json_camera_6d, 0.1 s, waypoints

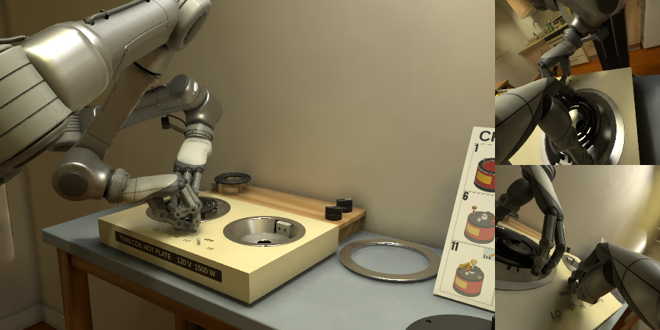R -107 115 964, 54 79 29, 82 -57 2, 0, tips 18 45 130, 26 53 135, 6 47 133, -11 44 67. L -142 86 1097, -9 97 21, 3 -21 98, 104, tips 8 16 130, 26 -117 132, 5 -120 132, -12 -119 128. Base. Camera 412, -2 -97 -23
{"right": {"position": [-0.107, 0.115, 0.964], "rotation": [-0.179, -0.225, 0.958, 0.824, -0.567, 0.021], "gripper": 0.000, "thumb": [0.018, 0.045, 0.130], "index": [0.026, 0.053, 0.135], "middle": [0.006, 0.047, 0.133], "ring": [-0.011, 0.044, 0.067]}, "left": {"position": [-0.142, 0.086, 1.097], "rotation": [-0.995, -0.098, 0.013, 0.034, -0.213, 0.977], "gripper": 0.104, "thumb": [0.008, 0.016, 0.130], "index": [0.026, -0.117, 0.132], "middle": [0.005, -0.120, 0.132], "ring": [-0.012, -0.119, 0.128]}, "base": [0.000, 0.000, 0.000]}

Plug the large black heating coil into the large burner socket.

{"right": {"position": [-0.106, 0.118, 0.965], "rotation": [-0.179, -0.230, 0.957, 0.826, -0.564, 0.019], "gripper": 0.000, "thumb": [0.016, 0.040, 0.132], "index": [0.024, 0.051, 0.134], "middle": [0.006, 0.051, 0.133], "ring": [-0.011, 0.044, 0.068]}, "left": {"position": [-0.144, 0.088, 1.095], "rotation": [-0.995, -0.096, 0.025, 0.045, -0.212, 0.976], "gripper": 0.104, "thumb": [0.008, 0.000, 0.133], "index": [0.026, -0.110, 0.135], "middle": [0.006, -0.115, 0.133], "ring": [-0.012, -0.118, 0.128]}, "base": [0.000, 0.000, 0.000]}
